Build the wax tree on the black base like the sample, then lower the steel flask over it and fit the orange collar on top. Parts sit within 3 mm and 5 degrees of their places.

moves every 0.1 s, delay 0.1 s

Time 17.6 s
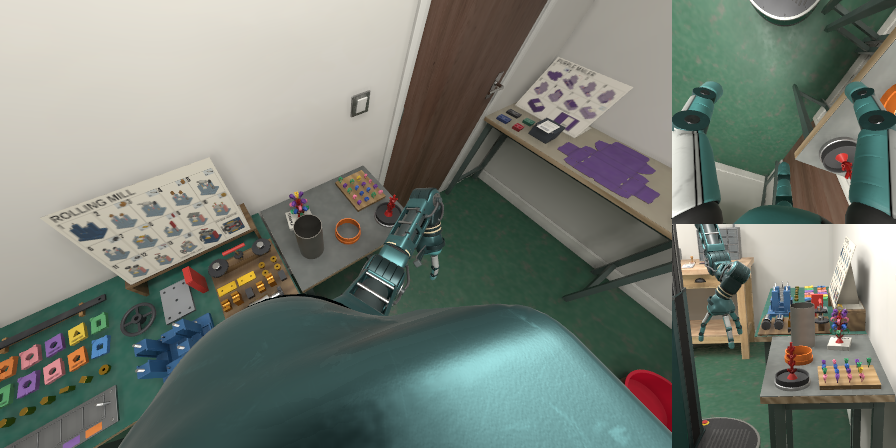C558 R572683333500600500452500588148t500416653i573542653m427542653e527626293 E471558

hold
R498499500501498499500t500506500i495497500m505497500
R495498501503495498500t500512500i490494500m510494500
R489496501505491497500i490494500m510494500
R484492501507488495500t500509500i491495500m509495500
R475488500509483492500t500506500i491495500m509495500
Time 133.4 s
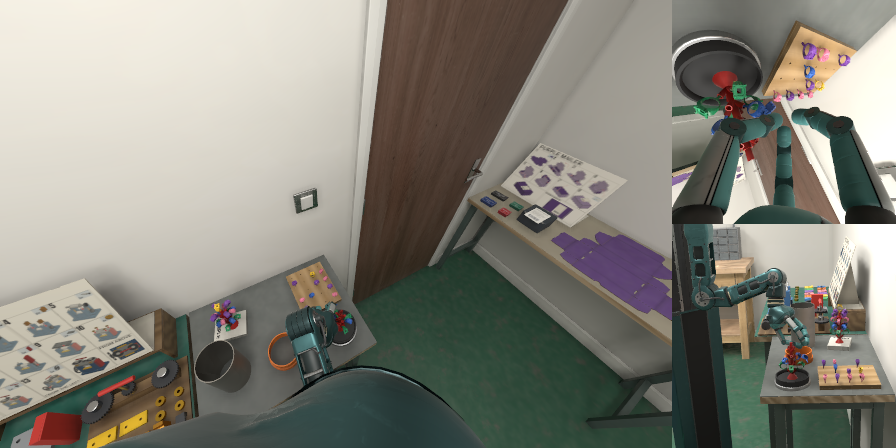C547 R493687326502571570453439564011t500490651i517510653m490506652e509651238 E520547

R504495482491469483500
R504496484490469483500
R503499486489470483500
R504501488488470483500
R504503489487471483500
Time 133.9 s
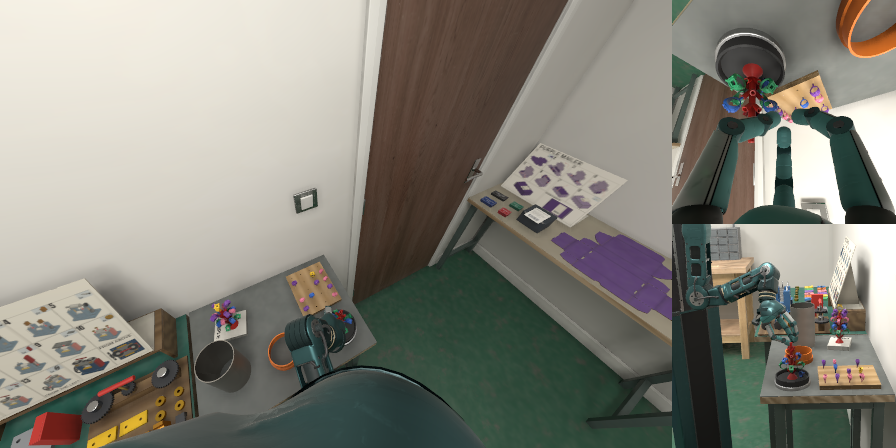C547 R495686317491584554411469534015t500486652i517510653m488507653e510651235 E520547

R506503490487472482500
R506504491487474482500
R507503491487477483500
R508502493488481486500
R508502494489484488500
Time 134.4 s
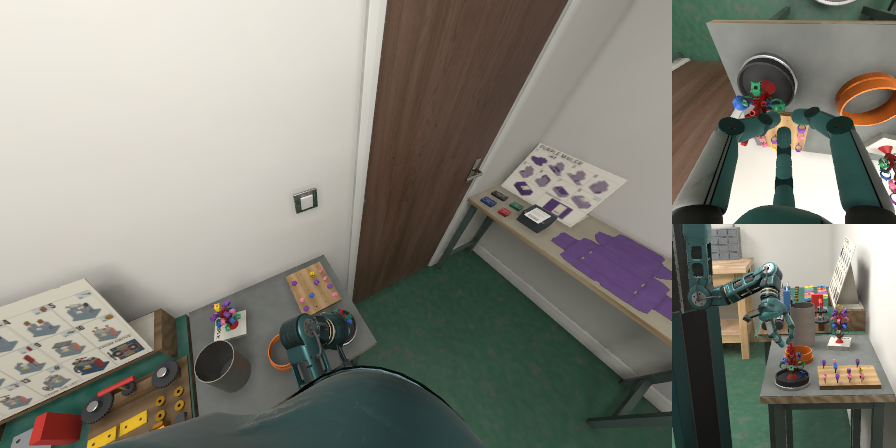C547 R498688312498595532400499498015t500486652i517510653m488507653e510651236 E520547

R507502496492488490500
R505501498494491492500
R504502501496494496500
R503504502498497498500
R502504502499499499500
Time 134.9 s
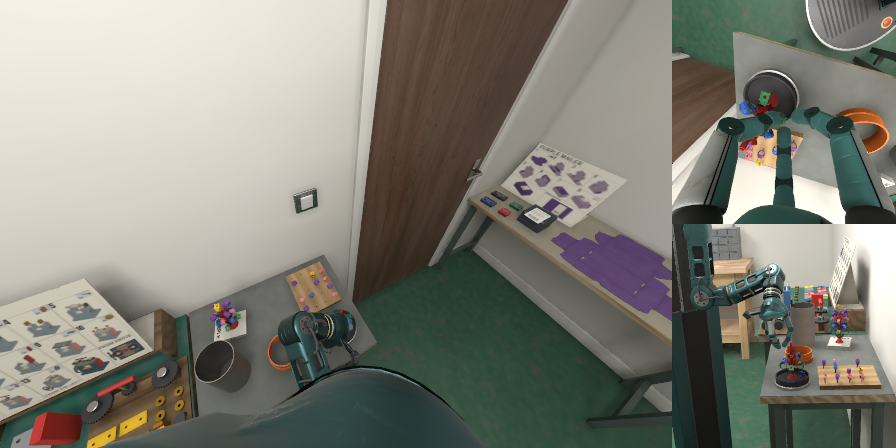C547 R501689311506598521403511480015t500486652i517510653m488507653e509651238 E520547

hold
hold
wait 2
R500495500t500493500i501501500m494504500
R499491501t500487500i506503500m489506500
R494488506500498500500t500485500i509505500m486508500
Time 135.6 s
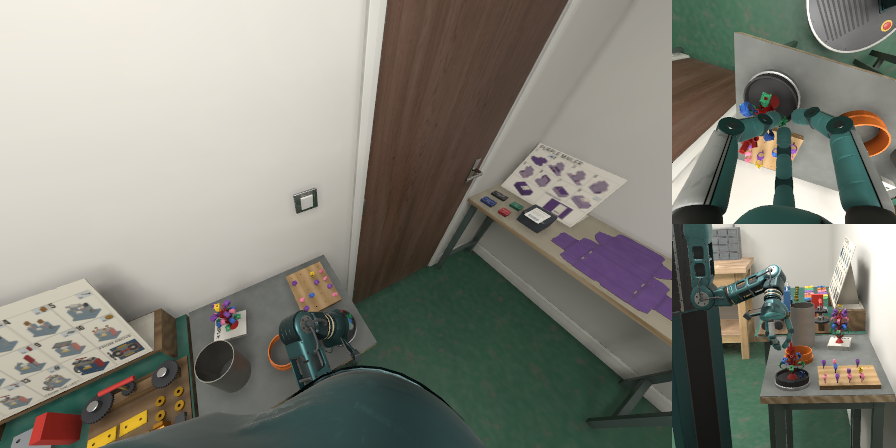C547 R502689311507598521403511480016t500485652i517510653m487507653e508651238 E520547

R489488511500497500500
R482489519500495501500
R478493526500493501500t500498500
R478503534499492502500
R481513540497493502500
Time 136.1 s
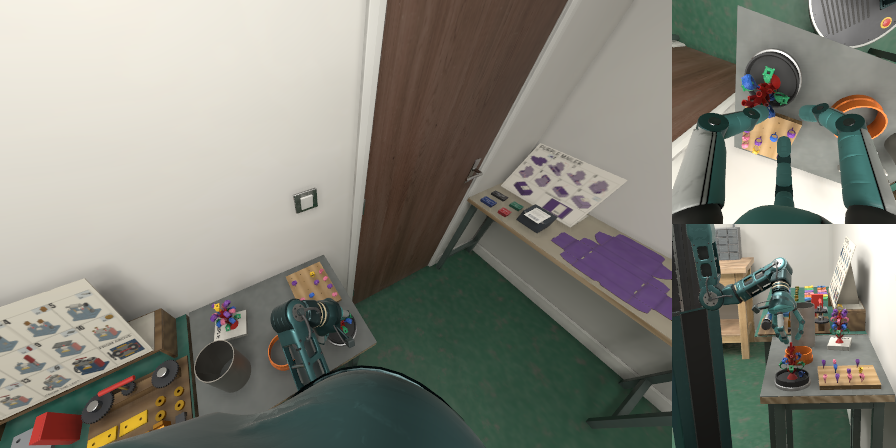C547 R495683319505598521404511473043t500470652i525515653m474515653e504651247 E520547

R484522544495494502500
R486526545494495502500
R488526543493496501500
R489524540492496501500
R491520533492497500500
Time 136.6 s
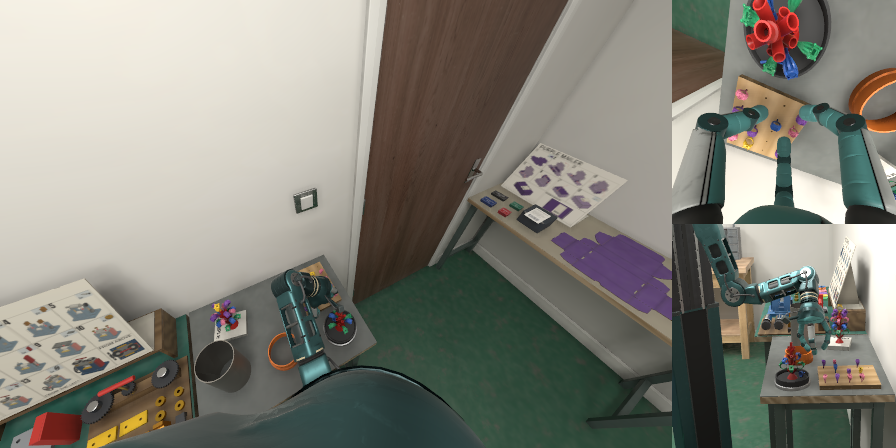C547 R487694340500599512407505463044t500470652i526515653m474515653e496647266 E520547

R492516527493498500500
R494512519495499500500
R497508513497499500500
R499504506
hold
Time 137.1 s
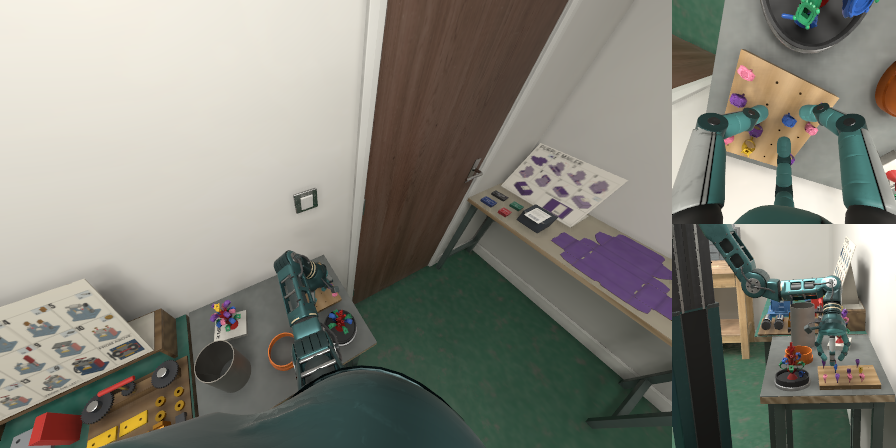C547 R483702352500600500409500459044t500470652i526515653m474515653e491639283 E520547

hold
hold
hold
R501501499500496502500
R503501499501490503500
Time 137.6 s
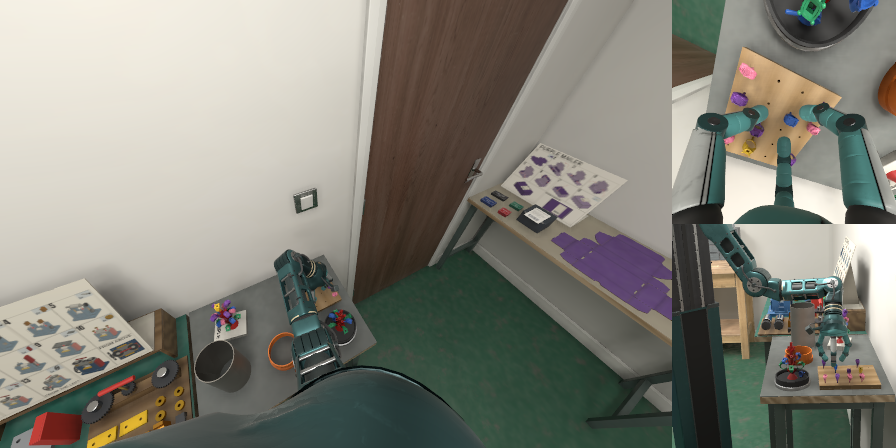C547 R483702353500600501409500459044t500470652i526515653m474515653e490639284 E520547

R506502498501482505500
R509503497502476508500
R511505495503468510500
R512505495504462511500
R512505495505461510500
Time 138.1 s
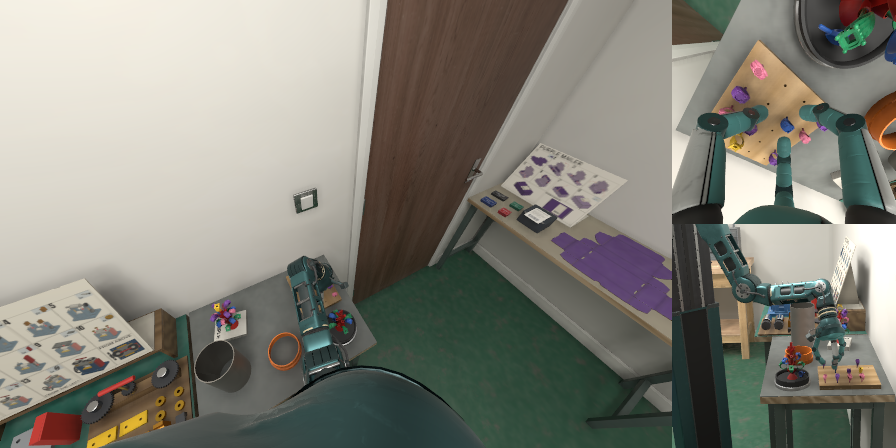C547 R486703352489599501429493430044t500470652i526515653m474515653e497644275 E520547

R510505495506465509500
R508504496505473507500
R505503498504482505500
R503501499502491503500
R501501499
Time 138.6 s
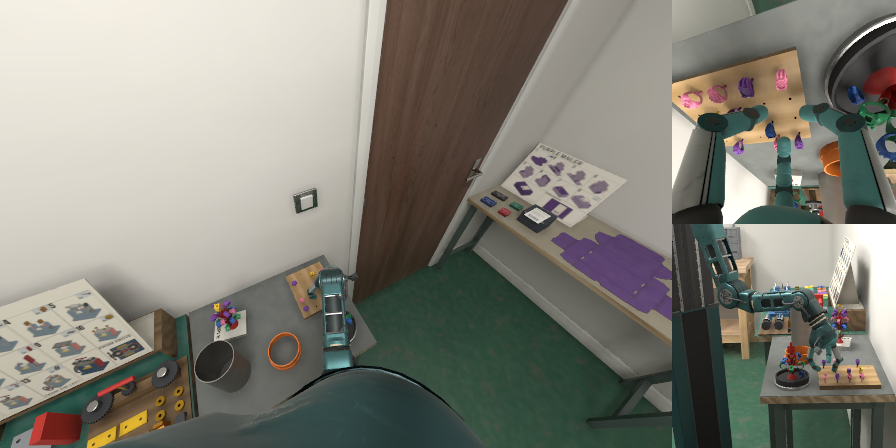C547 R490705350475597499476493403044t500470652i526515653m474515653e505648267 E520547

R500500500500499500500
hold
hold
hold
R500495499t500505500i494497500m505497500
R501491499499501500500t500511500i490494500m510494500
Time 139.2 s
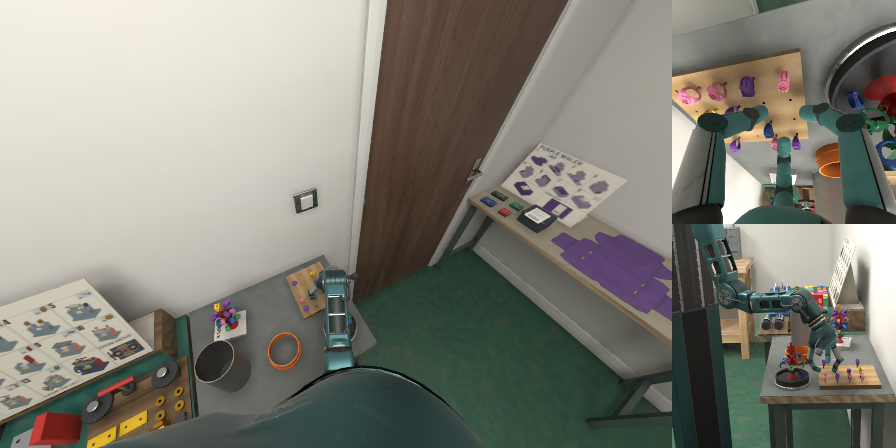C547 R490706350474597499479493402044t500470652i526515653m474515653e505648267 E520547

R505490498495504499500t500512500i489494500m511494500
R511493497489507498500t500506500i498499499m505497499
R517494496483510496500t500504498i493496497m506497497
R521496496479513494500t500502500i497498500m502499500
R523498497474515493500t500501500i498499500m501499500
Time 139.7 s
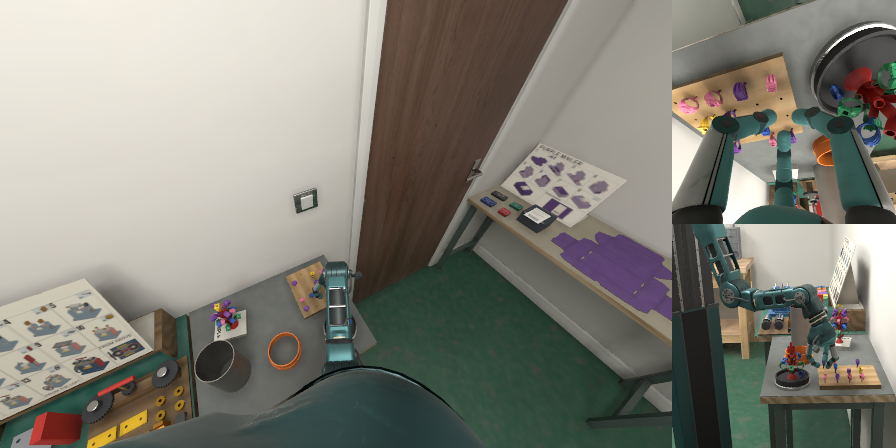C547 R494702348476596488471481406022t500481652i517510652m483510652e505646273 E520547

R523501498471515493500t500503499i496498498m504498498
R520501498472514493500t500501500i499500500m501500500
R517501495476512494500i498499500m501499500
R514501491482511494500t500503499i496497498m504498499
R511502489488510495500t500505498i493496497m507496497
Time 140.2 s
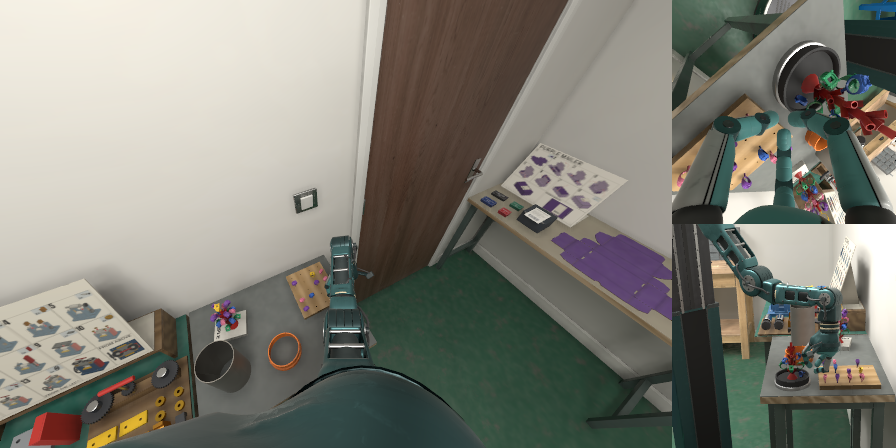C547 R505701345479585451446448434015t500484652i513507652m486508651e507632296 E520547

R506504489493507496500t500499501i501501501m499501501
R501507491t500501500i499500500m501500500
Rt500498502i505503503m496502503
R499503498t500501500i499500500m501499500
Rt500499501i503502502m498501502
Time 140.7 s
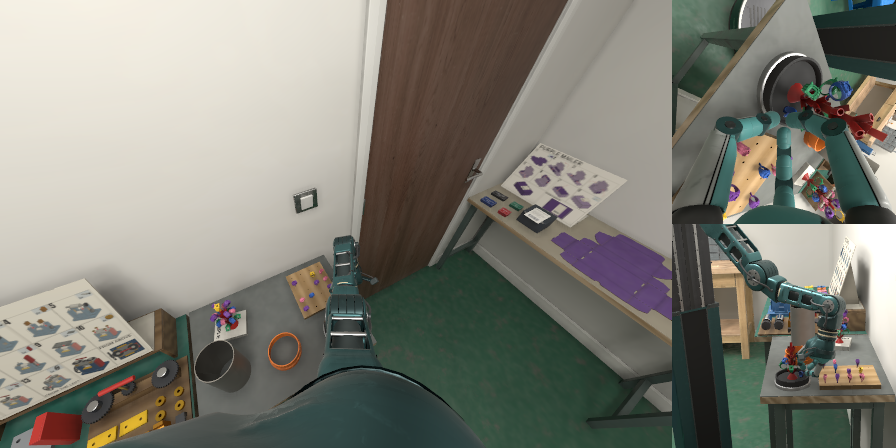C547 R507703340478579443437444446010t500486651i510506651m488507651e508629301 E520547

Ri502501501
hold
R500500500
Rt500497500
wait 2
Rt500497500
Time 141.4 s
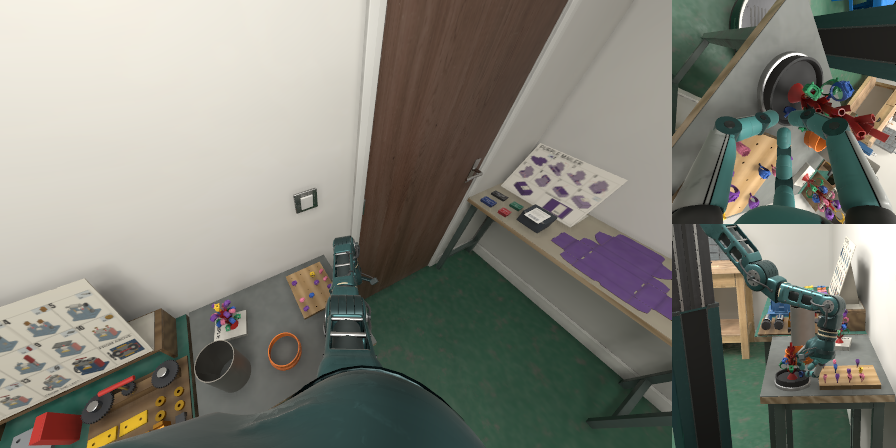C547 R507704340478579443437444446015t500483652i513507652m487508653e508629300 E520547

hold
Rt500497500
Rt500497500
hold
Rt500497500
Rt500497499
hold
Rt500497500
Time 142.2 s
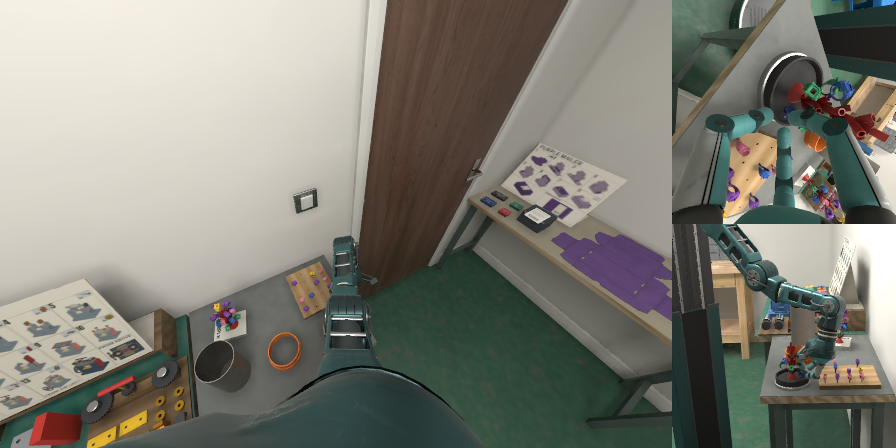C547 R507704340478579443437444446020t500476652i513507653m487508653e508629300 E520547

Rt500495501
hold
Rt500496500
Rt500496500
Rt500496500
Rt500495500
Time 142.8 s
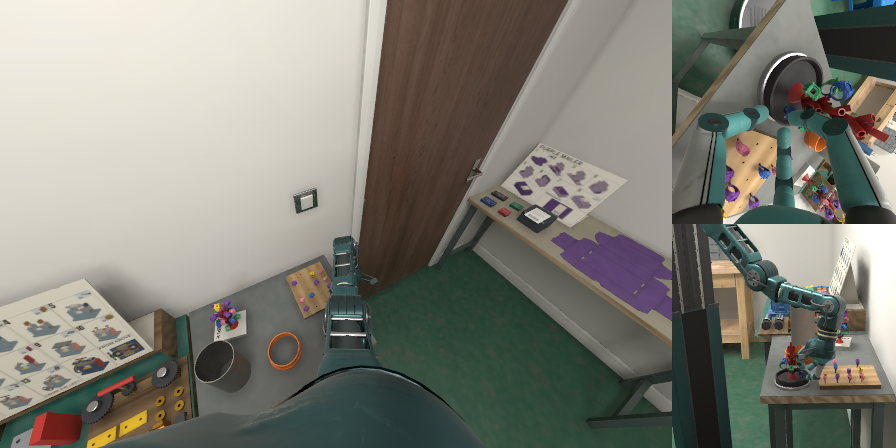C547 R507704340478579443437444446024t500470652i513507653m487508653e508629300 E520547

Rt500495500
Rt500495500
Rt500495500
Rt500495500
Rt500495500
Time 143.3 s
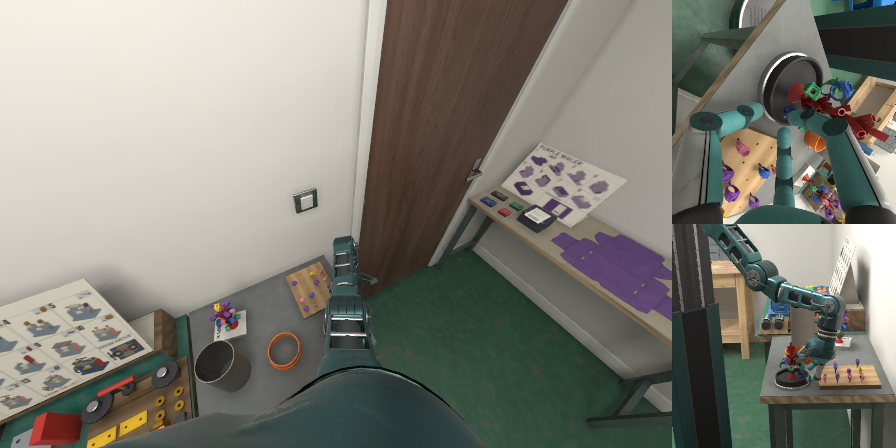C547 R507704340478579443437444446029t500462652i513507653m487508653e508629300 E520547

Rt500495500
hold
hold
Rt500494500
Rt500494500
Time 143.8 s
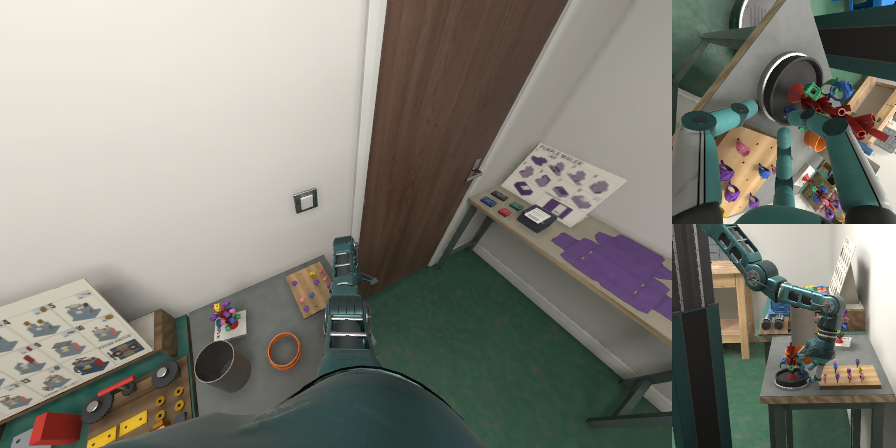C547 R507704340478579443437444446033t500456652i513507653m487508653e508629300 E520547

hold
hold
Rt500499500
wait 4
R499503498
R498506496
R498508495
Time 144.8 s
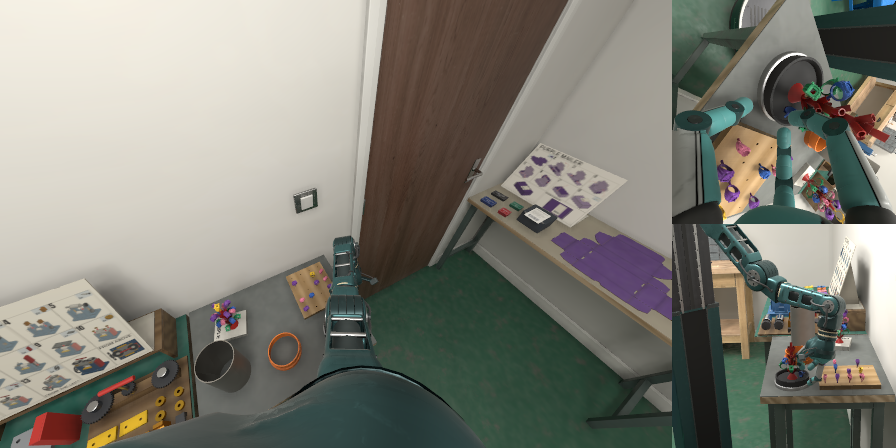C547 R507704340478580444437444446037t500450652i513507653m487508653e508629300 E520547

R498507495
R498508494
R498507495
R498506496
R499504497
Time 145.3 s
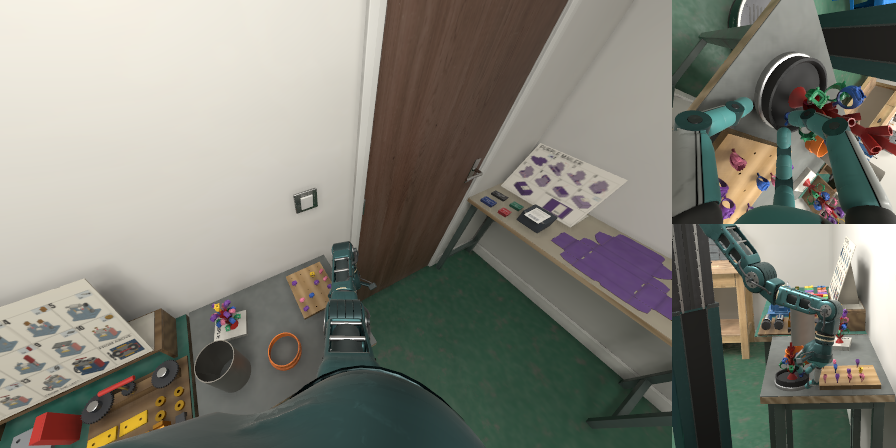C547 R506708338478579443437444446037t500450652i513507653m487508653e507631298 E520547

R499503498
R500501499
hold
hold
R500500500
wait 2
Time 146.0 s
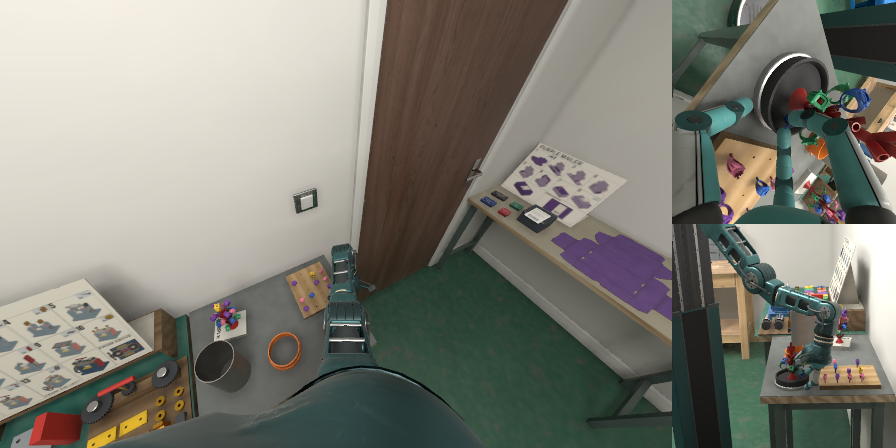C547 R506709337478579443437444446037t500450652i513507653m487508653e507632297 E520547

Ri498499500m502499500
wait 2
Ri498499500m502499500
Ri498499500m502499500
Ri498499500m502499500
Ri498499500m502499500
Ri498499500m502499500
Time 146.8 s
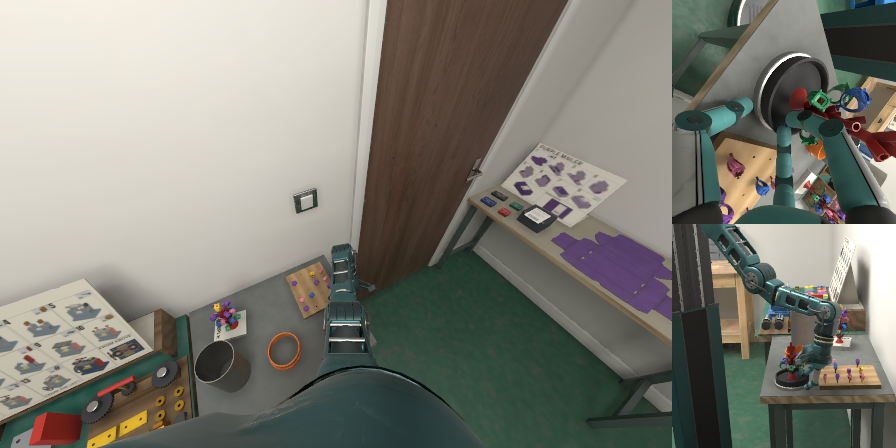C547 R506709337478579443437444446032t500450652i510506653m490506653e507631298 E520547

Ri498499500m503498499
Ri498499500
Ri498499500m503498499
Ri497498499m503498499
hold
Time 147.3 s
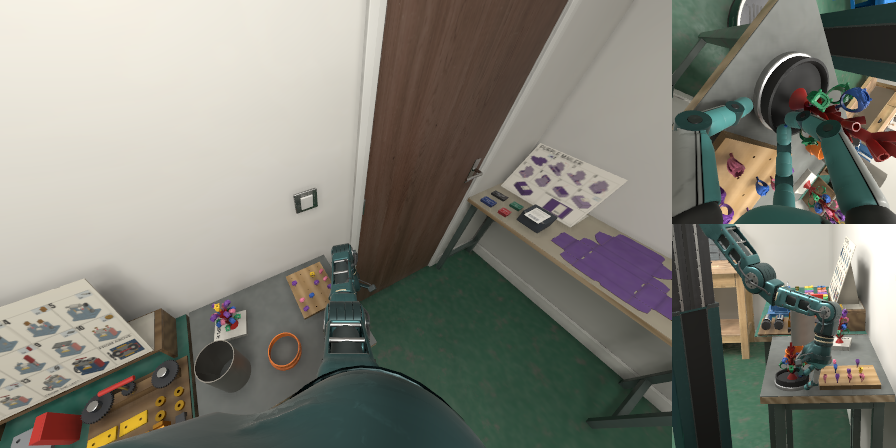C547 R506709337478579443437444446030t500450652i509505654m491505653e507631298 E520547

R501499501i496497498m504498498
R503498503
R505496505
R507495506
R508493508
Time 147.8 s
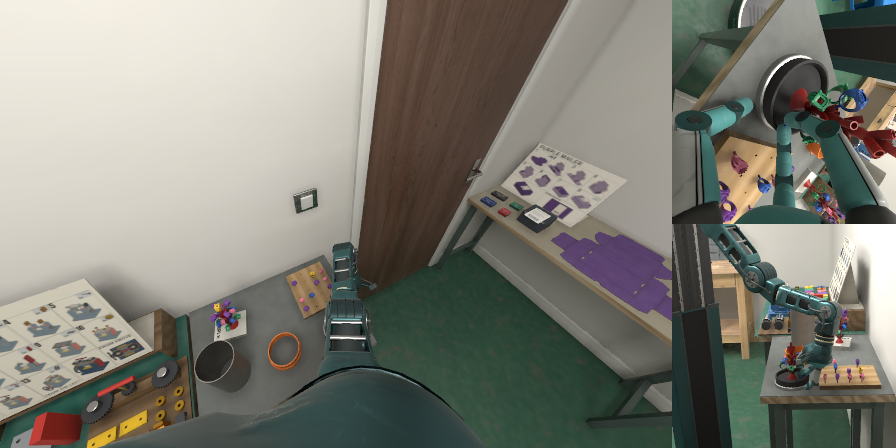C547 R507708338478579443437444446029t500450652i508505653m492505653e507631299 E520547

R509492509
R508491509
R507491508
R505489508
R504488508
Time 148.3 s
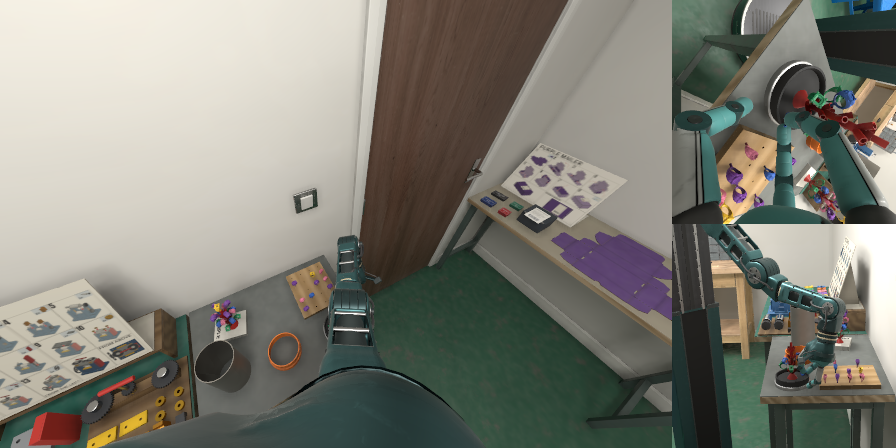C547 R511704342478579443437444446029t500450652i508505653m492505653e509627303 E520547

R503488508
R503487507
R503488507
R502489506
R502491504
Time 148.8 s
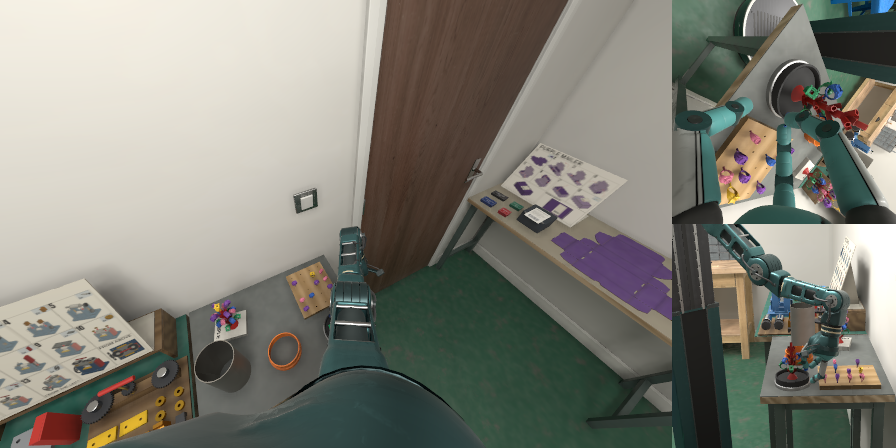C547 R513698346478580444437444446029t500450652i508505653m492505653e510624306 E520547

R501493503
hold
R500499501
hold
hold
hold
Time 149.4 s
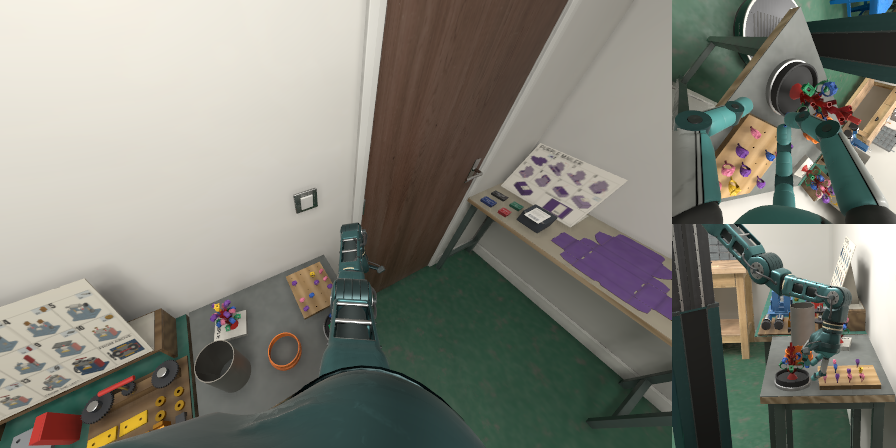C547 R513695347478579443437444446029t500450652i508505653m492505653e511622307 E520547

R496500500502500502500
R491501499505500504500
R486501497507499505500
R481501495510498507500
R476500493513497508500
R471501491516497509500
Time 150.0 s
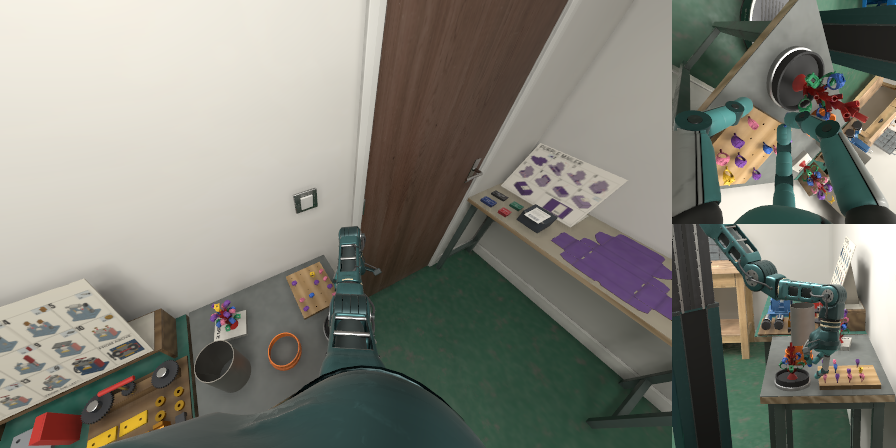C547 R508696347473583451442446440029t500450652i508505653m492505653e509630299 E520547

R466502492519498510500
R462503494520500511500
R460503497520501512500
R459504498520501513500
R459506497520500514500
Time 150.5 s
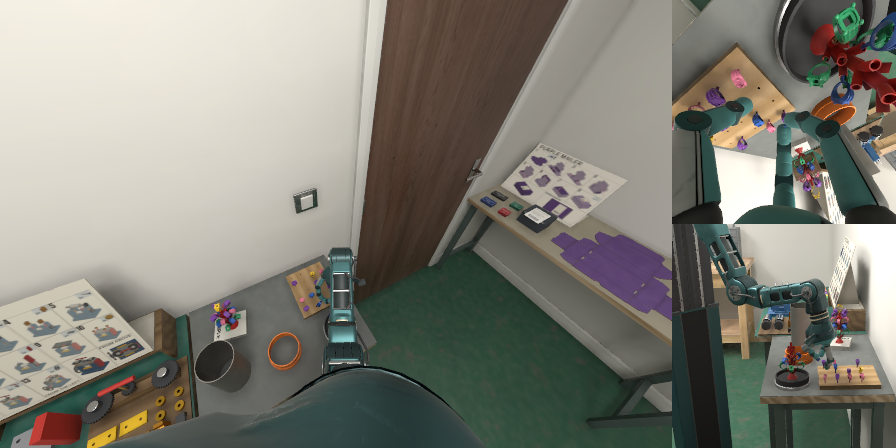C547 R490697344459589479452459423029t500450652i508505653m492505653e506644277 E520547

R459509495519500513500
R460512494518500512500
R461515495518500511500
R464516496518500510500
R466517495516500510500
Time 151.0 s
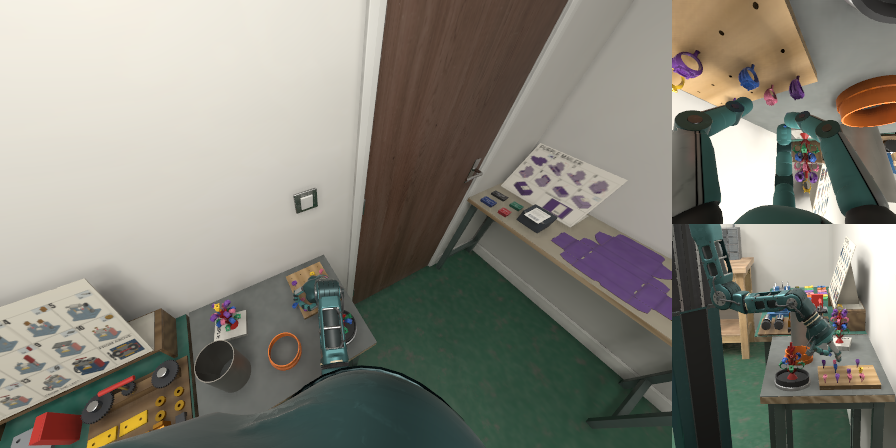C547 R468702343441580507459477412029t500450652i508505653m492505653e504650258 E520547

R471516494514500509500
R477516493512500507500
R486516495508500505500
R493516497
R498513499
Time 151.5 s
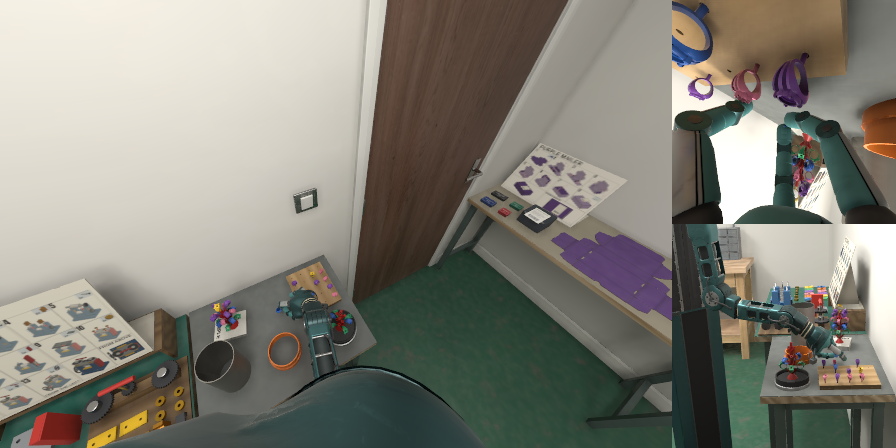C547 R454710340430567524462493408029t500450652i508505653m492505653e505651250 E520547

R500509500501500500500
R501505500
hold
R500500500
hold
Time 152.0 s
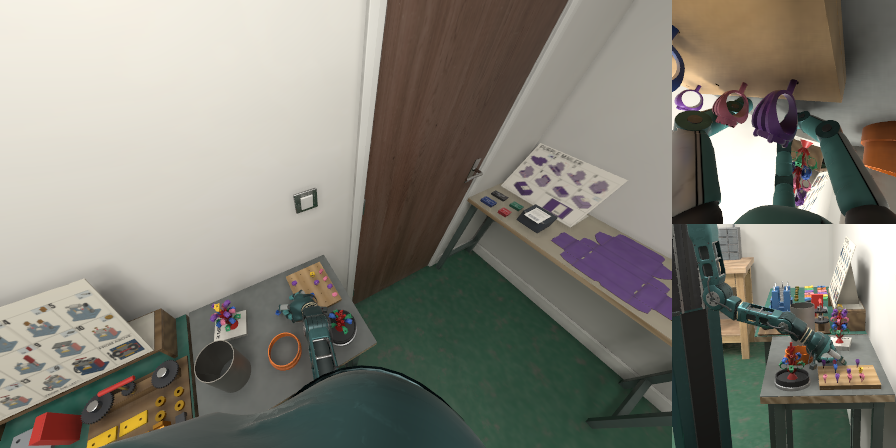C547 R454714340430567524462494408029t500450652i508505653m492505653e504651250 E520547

hold
Ri502501500m498501500
hold
Ri502501500m498501500
Ri502501500m498501500
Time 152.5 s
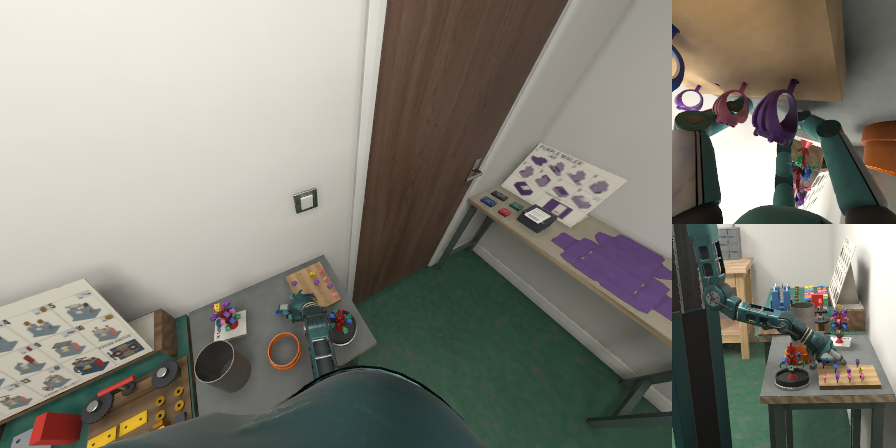C547 R454713340430567524462493408031t500450652i509505653m490506653e504651250 E520547

Ri502501500m498501500
Ri502501500m498501500
Ri502501500m498501500
Ri502501500m498501500
Ri502501500m498501500
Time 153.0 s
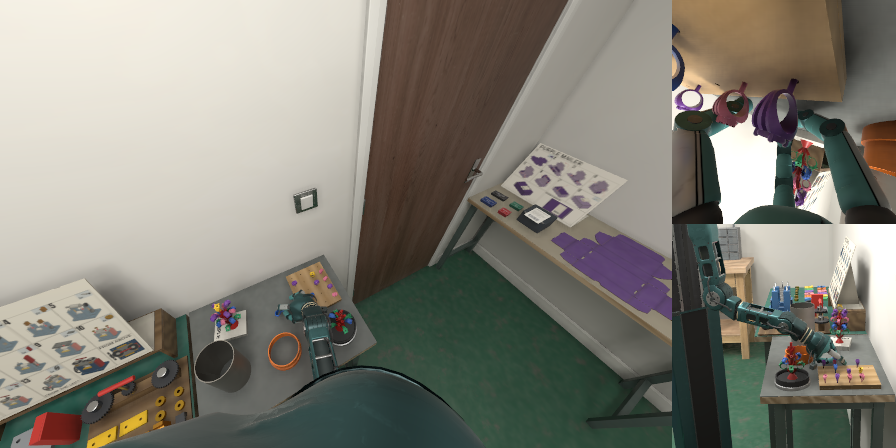C547 R454713340430567524462494408035t500450652i512507653m488507653e504651250 E520547

Ri502501500m498501500
Ri502501500m498501500
Ri502501500m498501500
Ri502501500m498501500
Ri502501500m498501500
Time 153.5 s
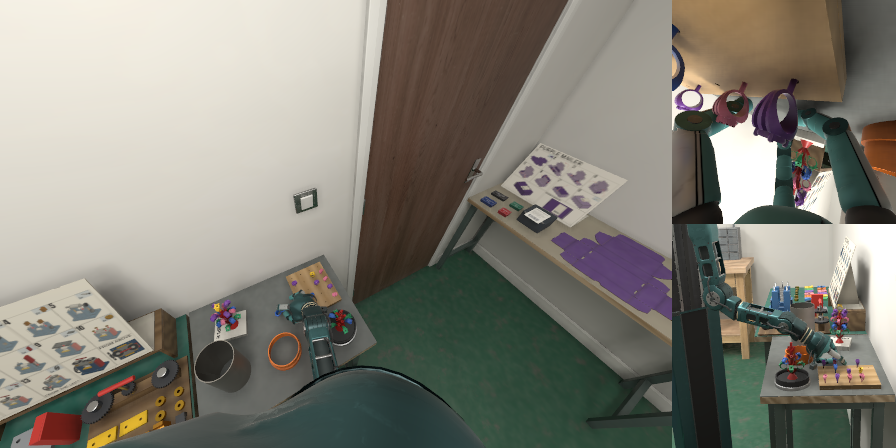C547 R454713340430567524462494408039t500450652i514508653m485508653e504651250 E520547

Ri502501500m498501500
Ri502501500m498501500
Ri502501500m498501500
Ri502501500m498501500
R501496499i502501500
R502492497
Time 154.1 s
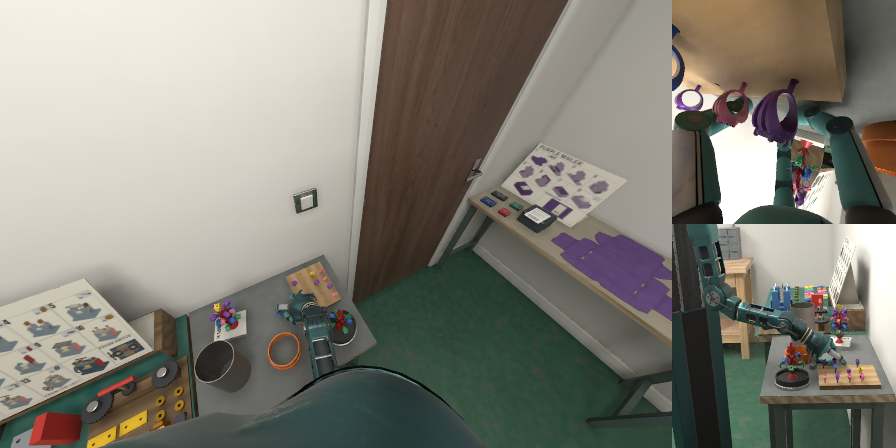C547 R454713340430567524462494408044t500450652i517510653m482510653e504651250 E520547

R503486494
R503483493499500499500i500500499
R500485494497498494500
R495490497496496489500
R492494501494496484500
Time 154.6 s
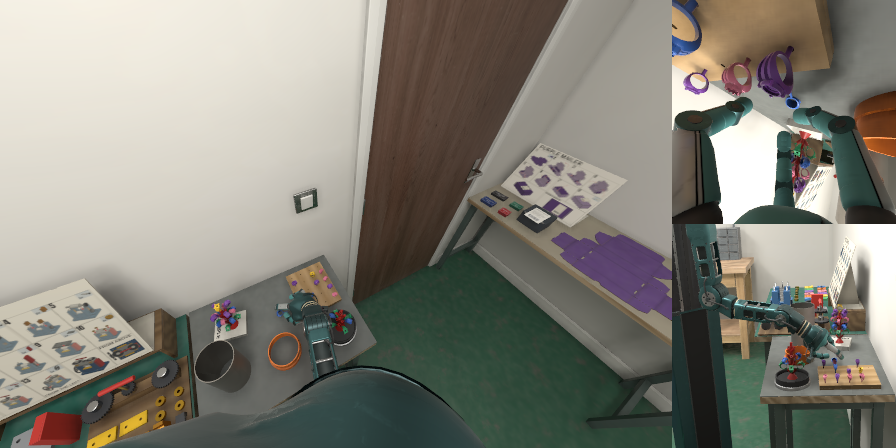C547 R455707338432570523462493408045t500450652i518511653m482511653e505651246 E520547

R490496505493496479500
R486495506491497472500
R482494504490498466500
R482492503491499467500
R485493502492499471500
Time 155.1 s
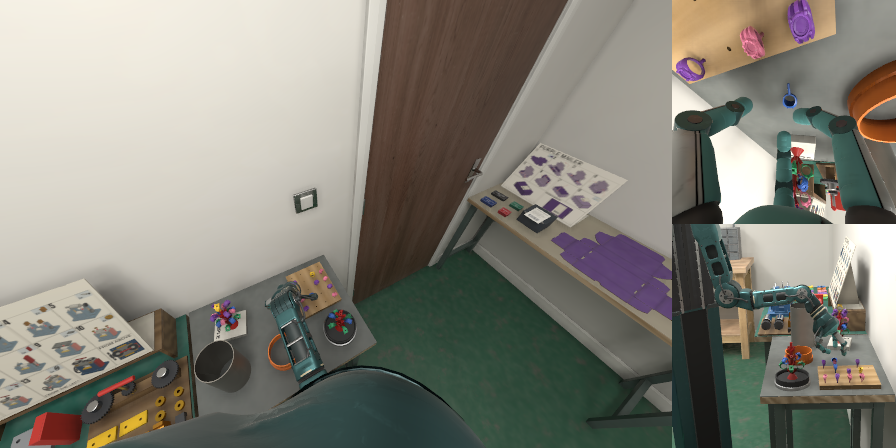C547 R449705339472596507465497406045t500450652i518511652m482511653e492648264 E520547

R490495501494500479500
R493496500496500485500
R497498499498500492500
hold
hold
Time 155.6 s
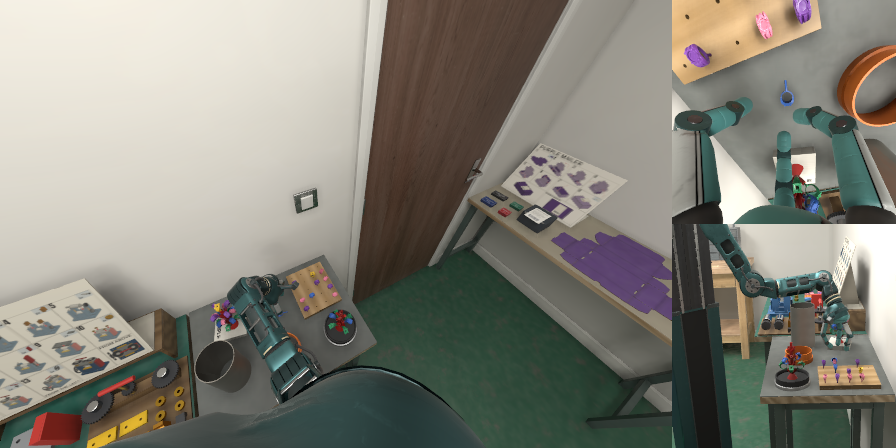C547 R446703339500600500465500406045t500450652i518511652m482511653e482642272 E520547

hold
hold
Rt500498500i502501501m498501500
Rt500491502i514508505m486508504
Rt500479503i528516506m470517505
Rt500472501i544525501m460523503
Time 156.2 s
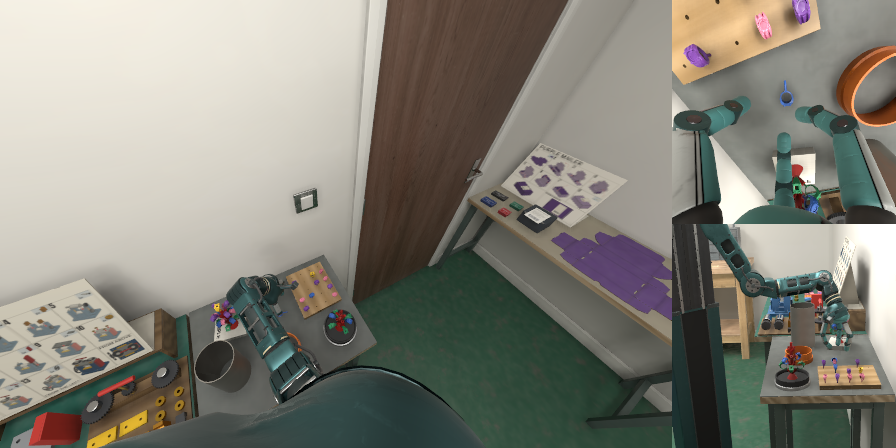C547 R446703339500600500465500406058t500445654i525514655m475514655e482642272 E520547

Rt500475498i543525496m465520499
Rm475514496
Rm482510494
hold
Rt500501500
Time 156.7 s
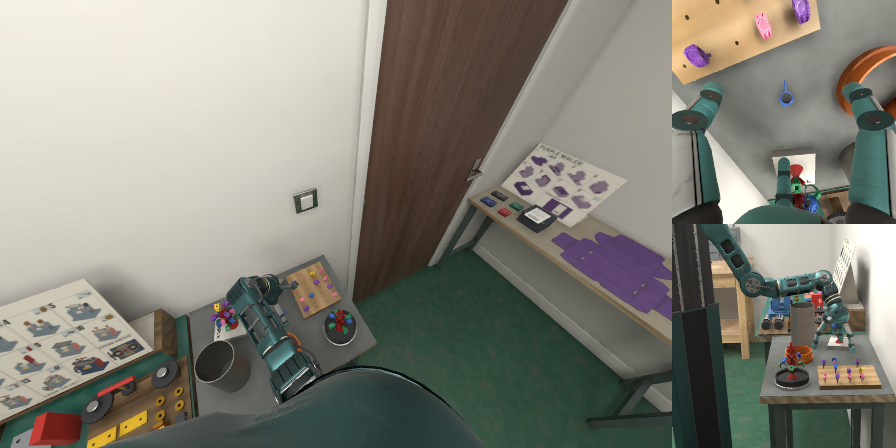C547 R446703339500600500465500406147t500416653i572541653m432539654e482642272 E520547

Rt500500501m497502499
Rt500505500i498499500m502499500
Rt500514500i493496500m508496500
Rt500511499i491495499m511494500
Rt500509499i491495499m510494500
Rt500505500i491495500m510494500
